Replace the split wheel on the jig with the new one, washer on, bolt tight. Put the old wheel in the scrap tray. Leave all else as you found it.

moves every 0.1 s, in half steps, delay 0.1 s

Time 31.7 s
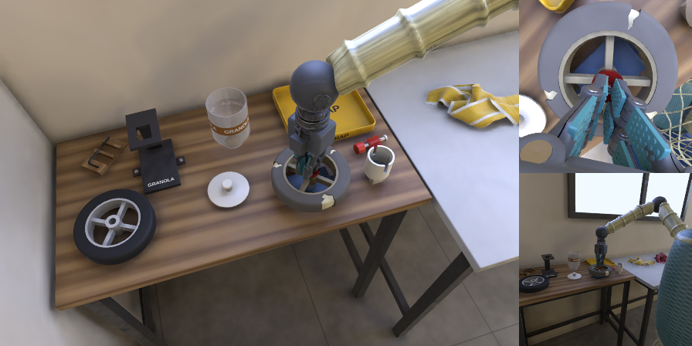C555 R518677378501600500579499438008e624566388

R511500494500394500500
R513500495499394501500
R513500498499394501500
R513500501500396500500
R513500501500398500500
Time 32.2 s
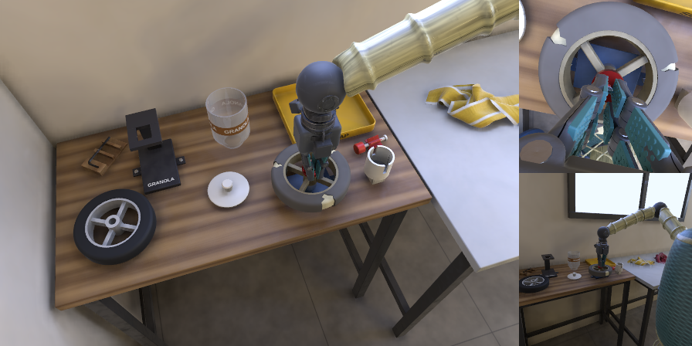C555 R520677378500600500595500532008e630575393

R513500504500398500500
R511500505500398500500
R510500507501398499500e513532512
R507500507501398499500e510532512
R506500508500398500500
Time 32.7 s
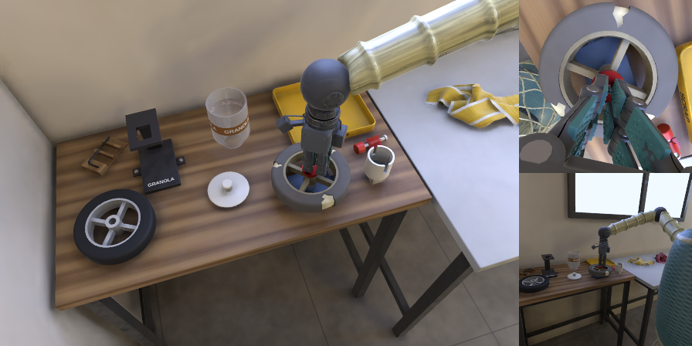C555 R522677380500600500529500596008e635583397

R505500510500398500500
R502500510501398499500
R500500508501398499500
R497500509500398500500
R496500507500398500500
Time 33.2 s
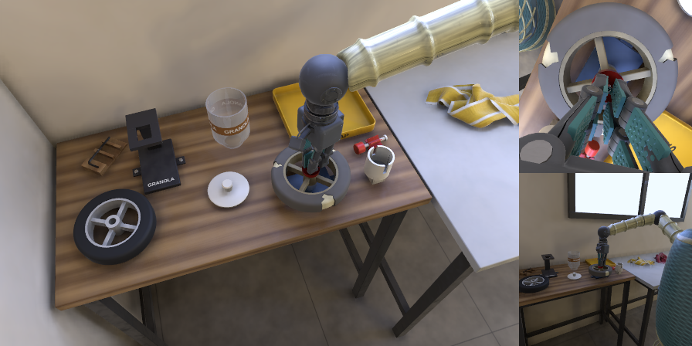C555 R521677382500600499438501579008e637589399

R495500506501398501500
R493500504501396501500
R492500503501396501500e493520507
R493500502501398501500e493520507
R493500499501398501500
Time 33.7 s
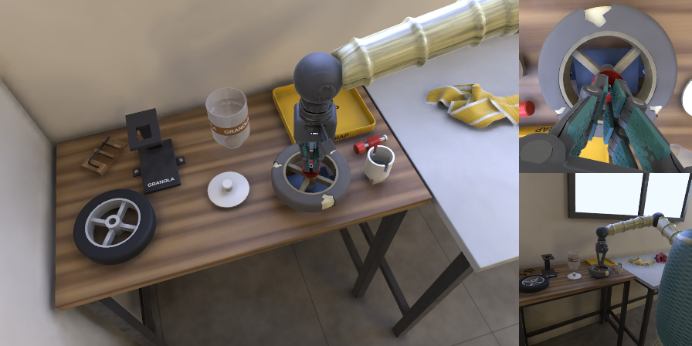C555 R519677383501600499400501494008e635594401

R491500497501396501500
R491500495501396501500
R493500493501400501500
R496500493500418500500
R497500494500440500510
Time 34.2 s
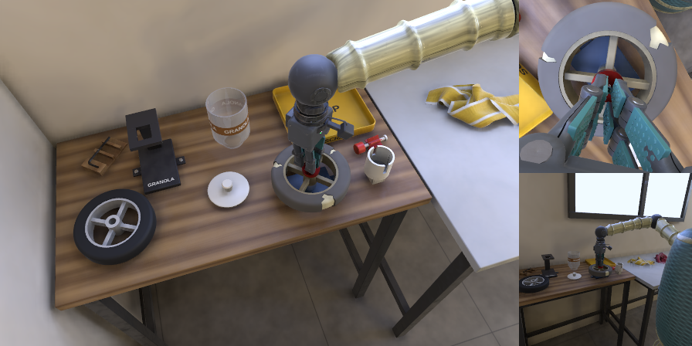C555 R517676382501600500446501416008e633597402

R497500497500470500500
hold
R500502500
hold
hold
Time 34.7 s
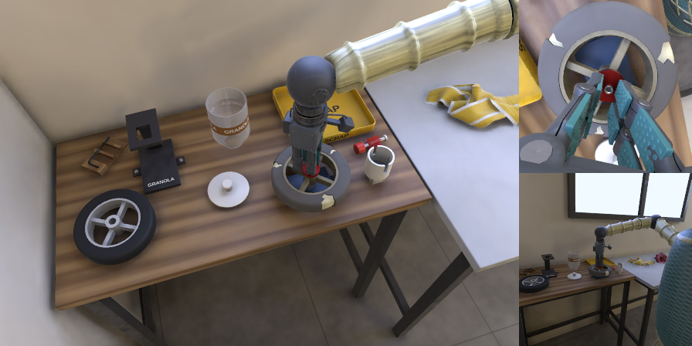C555 R517677382501600500464500407018e632598402

hold
R501498501500526500500e504506501
R503498503500556500500
R506500505500580500500
R506500505500596500500
R507498504500602500500
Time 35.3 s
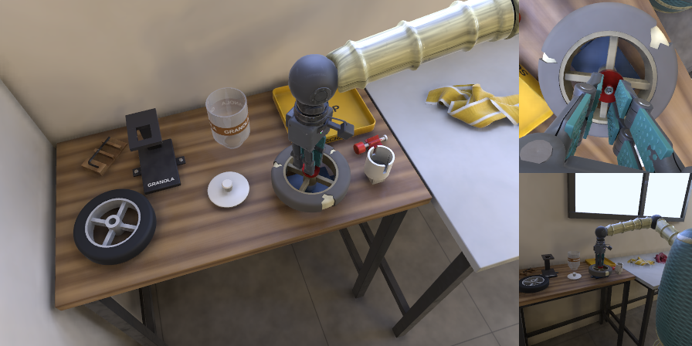C555 R518677382501600500432500426018e633598402

R509498503500604500500
R510500501500604497500
R511500500500604497500e507490496
R510500498500602500500
R510498495500602500500
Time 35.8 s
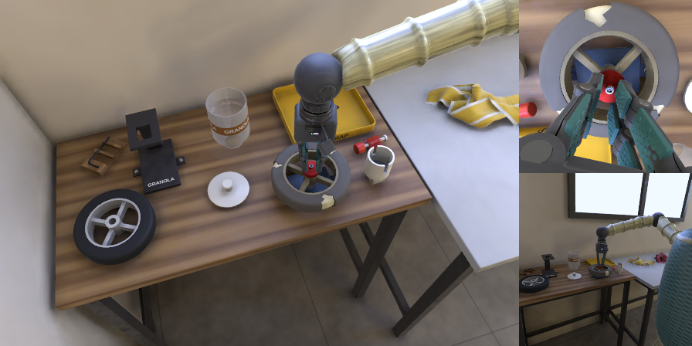C555 R520677383501600500401501516018e635593401

R508498494500600500500
R505498491500600497500
R505500491500600497500e500484494
R504500490500600500500e500486494
R504500490500598500500e498482493
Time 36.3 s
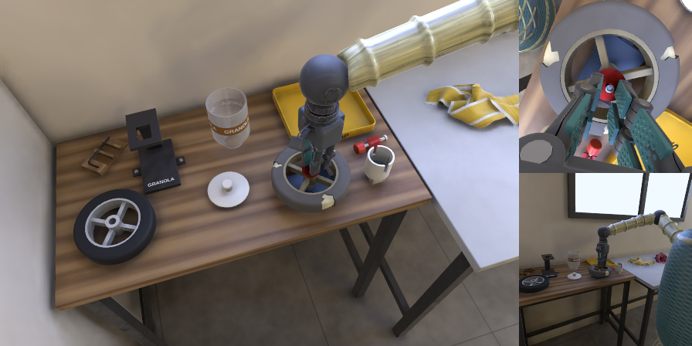C555 R522677382501600500456500590018e636589399

R500498489500598500500e494478492
R497498489500600500500e491478492
R495498490499600499500e487476490
R495500490499600499500e486474489
R494500492501600499500e486474489
